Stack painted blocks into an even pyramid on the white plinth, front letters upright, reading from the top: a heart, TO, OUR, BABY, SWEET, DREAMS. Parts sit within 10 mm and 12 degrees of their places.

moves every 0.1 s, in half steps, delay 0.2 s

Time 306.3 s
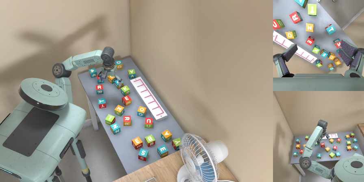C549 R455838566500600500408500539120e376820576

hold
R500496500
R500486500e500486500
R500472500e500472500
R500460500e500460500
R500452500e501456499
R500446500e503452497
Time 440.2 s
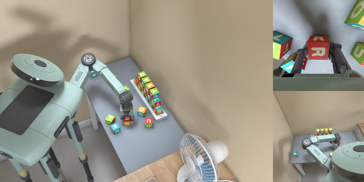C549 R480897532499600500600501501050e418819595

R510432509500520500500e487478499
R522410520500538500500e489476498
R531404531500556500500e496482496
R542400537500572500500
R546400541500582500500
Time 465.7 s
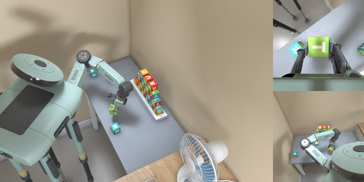C549 R462871543463593501502499600050e410810594

R567410563500420500500e495458485
R569410564501420499500e499460483
R569410564501420499500e507460480
R569414564500422500500e513462477
R572422567500418500500e520486486
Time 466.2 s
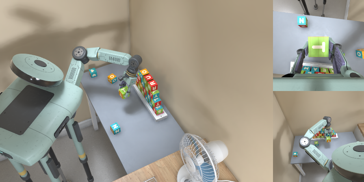C549 R480847560472593476434500575050e409799590

R573434568501416499500e526498491
R576460571501414499500
R576480574501412499500e525506496
R573496568501416499500e523516502
R564502563501426499500
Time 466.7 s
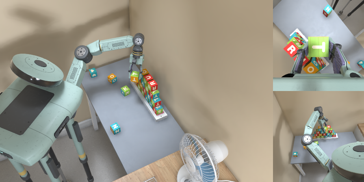C549 R499830578496593463400500510050e416797587

R554502551501440499500
R537504536501458499500
R521514519501476499500
R509524508
R503520503
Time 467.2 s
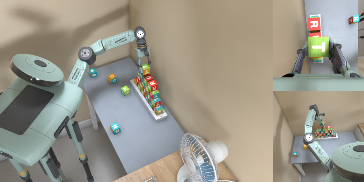C549 R512830591516593466409500458050e420799587

R501512501
hold
hold
hold
R500508500
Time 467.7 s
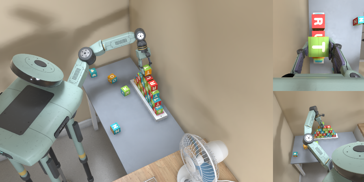C549 R513833591517593467410501456050e419800588

R499516501500498503500
R499520501
R500518500500500500500
R500512500
R499508501500500500518
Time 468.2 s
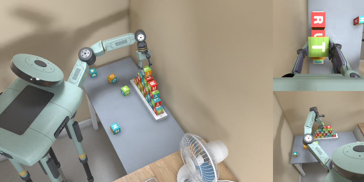C549 R513837591516593467411500455050e418801588

hold
hold
hold
hold
hold
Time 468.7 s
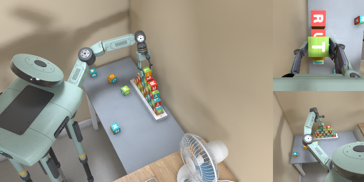C549 R513838591516593467411500455068e418802589

R500498500
R500492500
R500480500
R500458500
R499438501
R489436506501498501500
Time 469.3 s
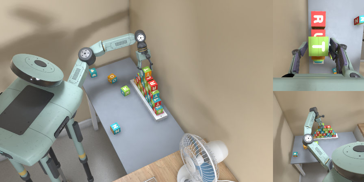C549 R513835592516593467411500455068e419800588

R474452514504496501500
R449480530507494504500e459490509
R427508545510490507500e435500522
R414538554512488508500e414506527
R404560559513488509500e407524532
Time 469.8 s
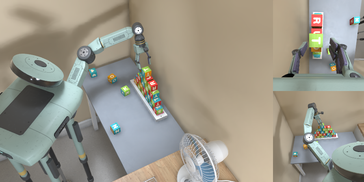C549 R505824596516594471412500452068e413796588

R405574558513488509500e408534530
R410580556513488509500e412530520
R411580554512488511500
R408584555512488511500
R411582554512488511500
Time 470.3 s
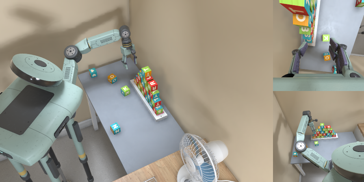C549 R481842611511598485418500442068e389803594

R409586553512488511500
R412586553510488509500
R418588550510488509500
R429594544509490508500
R448592531507492507500
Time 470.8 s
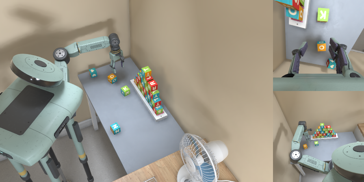C549 R458864625504600496425500434068e371809595

R471574517
R488554508
R496530502501500501500
R500512500
hold
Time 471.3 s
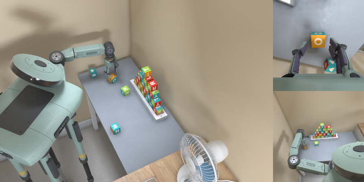C549 R449884631500600500428500430068e366816596

R500500500
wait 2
R501510501
R500524503
R500538503
R501544501
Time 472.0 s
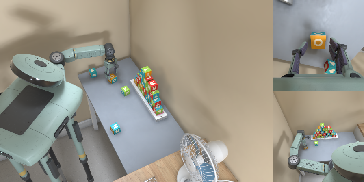C549 R449886631500600500428500430068e366817596

R500546500
R500542500
R500530500
R500516500499500499474
hold
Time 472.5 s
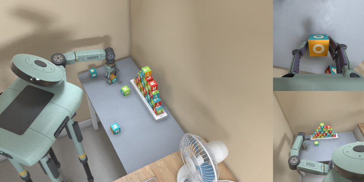C549 R449897632500600500428500430068e366822597

R500500500500500500500
hold
hold
hold
hold
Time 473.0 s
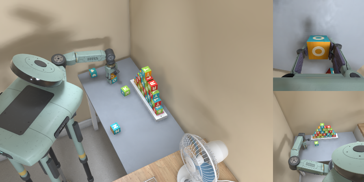C549 R449898632500600500428500430050e366823597

hold
hold
R500494500
R501482499500498500490
R504456493500490500500
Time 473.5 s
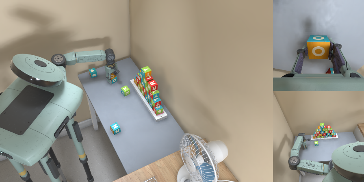C549 R449898632500600500428500430050e366823597

R511430485500480500500
R522410469500462500500
R536402454500444500500
R546398442500428500500e528446490
R555398436499418501500e537468498
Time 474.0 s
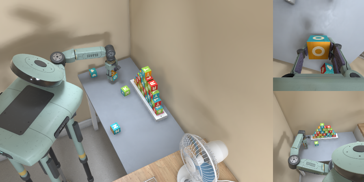C549 R452882627500600500444500417050e368812595

R560402436499414501500e545474500
R565400437500412500500e554472500
R565402440500414500500e559466494
R570400440499412499500e569464492
R571404442499416499500e573462488
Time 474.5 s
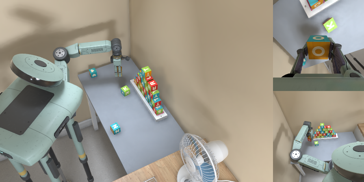C549 R467855610500600500516500401050e380803594

R572406447500416500500e581466484
R576406448500416500500e588464477
R581412449500416500500e595468472
R586428449500412500500e596474468
R588452450500412500500e594476461
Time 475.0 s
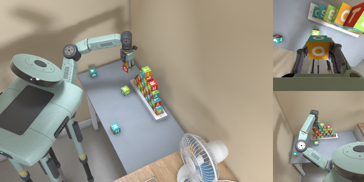C549 R486830596500600499581500441050e403793588

R591476453501412499500e591484461
R594488452501412499500e594502464
R588498458501422499500e589508464
R578504467501434499500
R553508477501454499500
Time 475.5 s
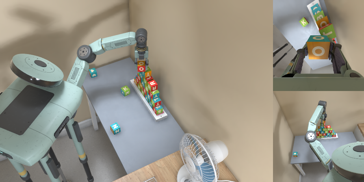C549 R510820583500600499599500516050e428791578

R530516487501472499500
R514538496
R504558501500496500500
R500564503
R499554501
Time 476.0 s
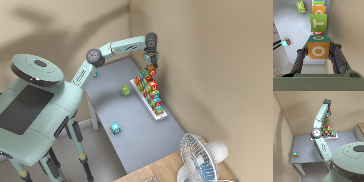C549 R520826578500600500590500544050e434794576

R500532500
R500512500
hold
hold
R500500500
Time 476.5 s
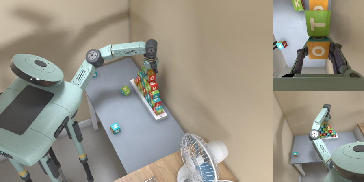C549 R520835578500600500589500545050e432796579

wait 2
R500506497
R501514496
R501518496
R501516499
R500512500499500499500
R500506500499500499518
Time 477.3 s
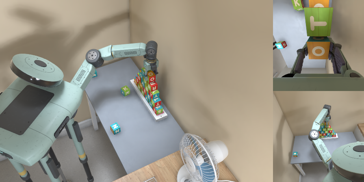C549 R520838578500600500590500545050e432798580

R500502500
hold
hold
hold
hold
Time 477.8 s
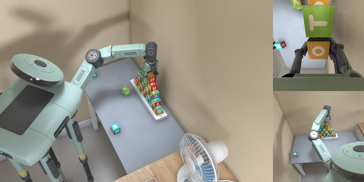C549 R520840578500600499590500545067e432798580

hold
R500492500
R500480500
R499454499
R496432502
R485422508
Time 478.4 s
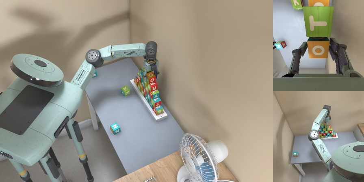C549 R520837578500600499589500545068e432796579

R471434517
R447458535
R425482548
R407496559
R397498564
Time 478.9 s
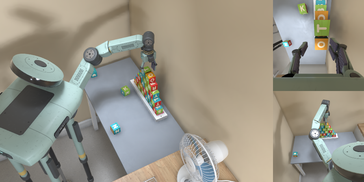C549 R512821583501600500590500545068e424790579

R393500568
R390502568500502503500
R392502567
R394502564e412512515
R392508567
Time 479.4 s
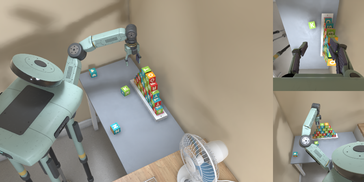C549 R485821600501600500590499544068e398789587

R395520567
R396542565
R401562562
R407576559500502500500
R410584556
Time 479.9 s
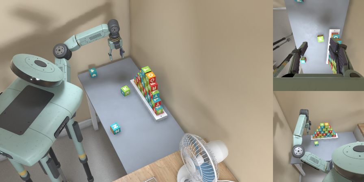C549 R457827617501600500590500544068e374796590

R408588557
R410588556
R410588556e436558496
R414586554
R414588554
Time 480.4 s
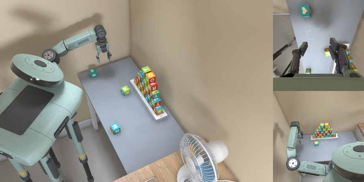C549 R433850633501600500590499543068e354810589

R415592553
R429596544501502501500
R447596533
R470578519
R485560508500500500500
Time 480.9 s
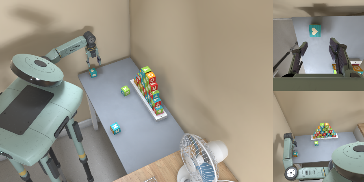C549 R412874646501600500591500542068e343823587

R496532502
R500514500
hold
hold
hold
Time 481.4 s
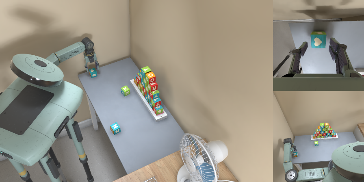C549 R409885647501600500591500542068e342827587

R500510503
R500522503501498501500
R500536503
R500544503
R500544503
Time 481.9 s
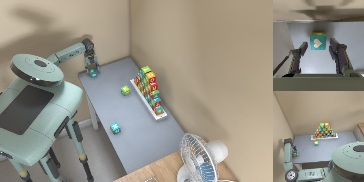C549 R409889648500600500590500543068e342829588

R500540500
R501528499
R500514500500500500474
hold
R499502499
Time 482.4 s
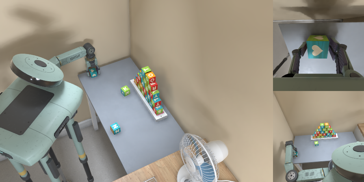C549 R410898648500600500590500543067e342833588

hold
R500500500
hold
hold
hold
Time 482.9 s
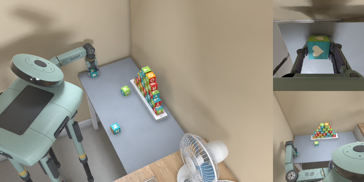C549 R409898648500600500590500543050e342833588

hold
R500492500
R501480499
R511454494
R526430486
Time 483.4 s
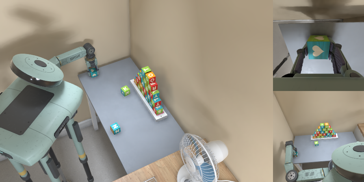C549 R410896648500600500590500543050e342832588

R548412473
R567406461e532460512
R582406453e545454516
R588412450e552452517
R589414448e556452515
